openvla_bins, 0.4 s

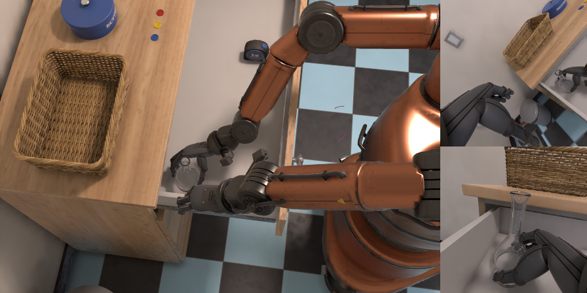R -85 80 1393, -24 85 47, -94 -33 12, 57, tips 13 5 105, 18 74 105, 3 76 105, -11 75 102. L -23 117 1083, 4 38 92, 99 11 -9, 81, tips 13 10 103, 18 -89 104, 3 -89 105, -11 -90 102. Camera 1361, -4 -38 -92

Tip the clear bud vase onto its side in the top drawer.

133 97 132 171 100 102 134 128 128 128 128 128 128 128 128 128 128 128 128 128 128 128 128 128 128 255 128 128 128 128 128 128 128 128 128 128 128 128
